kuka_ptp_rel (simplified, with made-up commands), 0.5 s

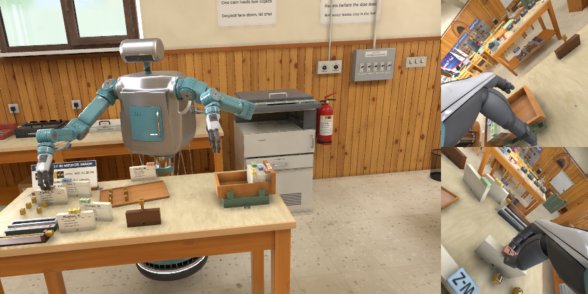R joints 53 18 -32 67 38 -66 -3, 641 -182 90, 0 1 -100, 92 40 0, 15, tips 15 31 125, 21 61 126, 4 61 126. L joints -29 62 47 136 49 -90 51, 345 470 220, 0 0 -100, -85 -52 0, 96, tips 15 12 123, 21 -106 124, 4 -106 125. Torso joints 346. Base. Camera 1596 976 631, -89 -34 -30, -34 94 -5

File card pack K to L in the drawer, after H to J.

R: PTP_REL {A1 -0.02, A2 0.02, A3 0.00, A4 0.06, A5 -0.01, A6 -0.02, A7 0.02}
R: GRIP(0.1)
R: SET_thumb({thumb_x 2.0, thumb_y 20.1, thumb_z -7.4})
R: SET_index({index_x -0.8, index_y -10.2, index_z -5.2})
R: SET_middle({middle_x -0.1, middle_y -4.9, middle_z -3.2})
